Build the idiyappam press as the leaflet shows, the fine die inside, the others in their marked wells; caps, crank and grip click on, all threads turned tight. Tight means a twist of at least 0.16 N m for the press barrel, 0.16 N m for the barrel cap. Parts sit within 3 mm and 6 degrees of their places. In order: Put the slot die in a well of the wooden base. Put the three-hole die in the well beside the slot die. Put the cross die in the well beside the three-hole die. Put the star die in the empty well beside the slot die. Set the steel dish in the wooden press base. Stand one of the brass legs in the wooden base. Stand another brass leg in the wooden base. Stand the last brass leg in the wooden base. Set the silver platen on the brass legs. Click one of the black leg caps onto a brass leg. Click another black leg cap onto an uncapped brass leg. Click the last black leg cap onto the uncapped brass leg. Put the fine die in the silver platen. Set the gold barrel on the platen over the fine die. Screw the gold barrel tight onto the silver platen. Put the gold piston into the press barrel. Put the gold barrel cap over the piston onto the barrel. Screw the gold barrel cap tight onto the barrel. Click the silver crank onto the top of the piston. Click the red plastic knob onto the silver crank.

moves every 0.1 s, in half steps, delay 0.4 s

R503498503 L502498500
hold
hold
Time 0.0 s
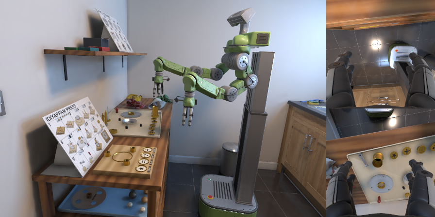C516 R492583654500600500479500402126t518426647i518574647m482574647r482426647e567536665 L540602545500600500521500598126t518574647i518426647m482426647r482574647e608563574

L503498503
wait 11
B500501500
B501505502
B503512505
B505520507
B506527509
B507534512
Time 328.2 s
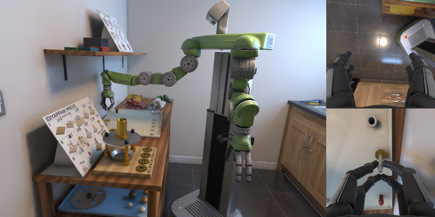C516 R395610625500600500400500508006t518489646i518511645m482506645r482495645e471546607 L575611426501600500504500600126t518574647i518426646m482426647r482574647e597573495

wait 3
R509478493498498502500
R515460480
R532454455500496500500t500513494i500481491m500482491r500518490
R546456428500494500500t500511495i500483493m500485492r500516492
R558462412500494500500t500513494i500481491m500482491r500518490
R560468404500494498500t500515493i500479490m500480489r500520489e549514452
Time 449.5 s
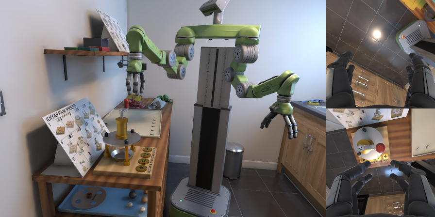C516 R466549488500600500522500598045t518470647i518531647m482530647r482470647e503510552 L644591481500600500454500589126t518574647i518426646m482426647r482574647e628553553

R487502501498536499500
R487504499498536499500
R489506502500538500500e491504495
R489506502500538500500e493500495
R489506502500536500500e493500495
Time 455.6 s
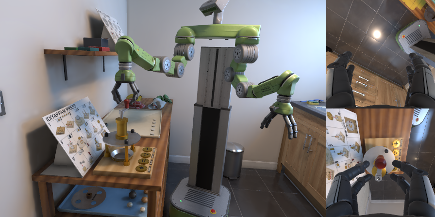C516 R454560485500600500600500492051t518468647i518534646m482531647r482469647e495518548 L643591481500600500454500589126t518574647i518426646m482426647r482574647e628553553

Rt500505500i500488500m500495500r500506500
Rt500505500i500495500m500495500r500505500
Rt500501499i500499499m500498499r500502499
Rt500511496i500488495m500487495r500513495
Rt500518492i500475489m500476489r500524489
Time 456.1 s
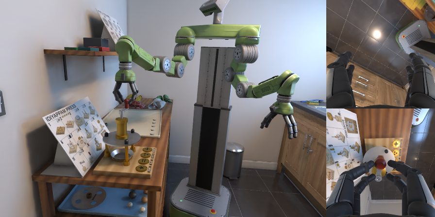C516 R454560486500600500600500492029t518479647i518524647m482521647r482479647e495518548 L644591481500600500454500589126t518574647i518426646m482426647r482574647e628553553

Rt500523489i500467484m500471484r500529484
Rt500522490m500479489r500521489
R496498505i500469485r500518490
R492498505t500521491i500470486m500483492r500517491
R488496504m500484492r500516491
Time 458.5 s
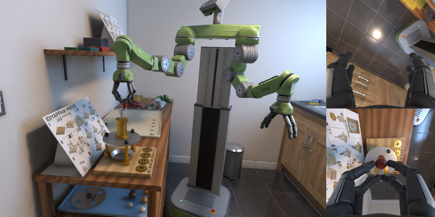C516 R452560486500600500600500493025t518481647i518522647m482508643r482493643e494517548 L643591481500600500454500589126t518574647i518426646m482426647r482574647e628553553

R483466594t500483500i500517500m500525503r500474503
R480478608t500486500i500515500m500521501r500479501
R478492607i500509500
R479500599i500503500m500507500r500493500
R485508573
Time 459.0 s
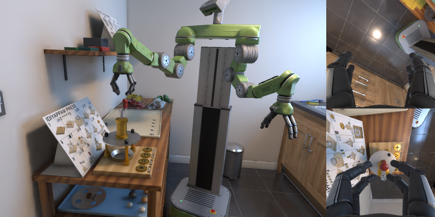C516 R450550495500600499600500493048t518468647i518533647m482525646r482475646e494513553 L644591481500600500454500589126t518574647i518426646m482426647r482574647e628553553

R493510547r500498500
R498508523m500501500
hold
hold
hold
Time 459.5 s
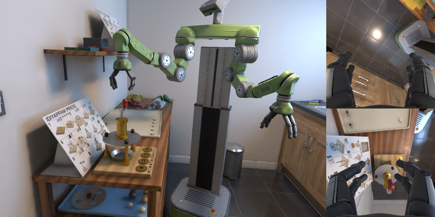C516 R445549519500600499600500492070t518457647i518544647m482542647r482458647e496513569 L643591482500600500454500589126t518574647i518426646m482426647r482574647e628553553

hold
hold
hold
hold
hold
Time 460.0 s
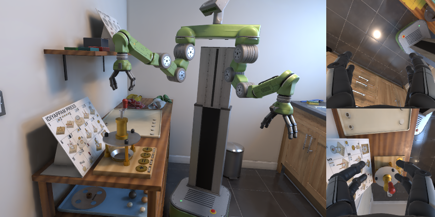C516 R444550520500600500600500493070t518457647i518544647m482543646r482457647e497514571 L643591481500600500454500589126t518574647i518426646m482426647r482574647e628553553

hold
hold
hold
hold
hold
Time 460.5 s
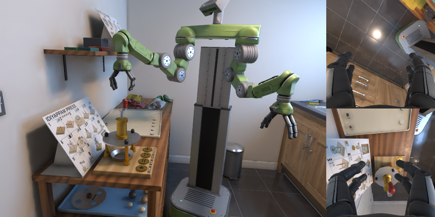C516 R444550520500600500600500493070t518457647i518544647m482543646r482457647e496514571 L643591481500600500454500589126t518574647i518426646m482426647r482574647e628553553

done
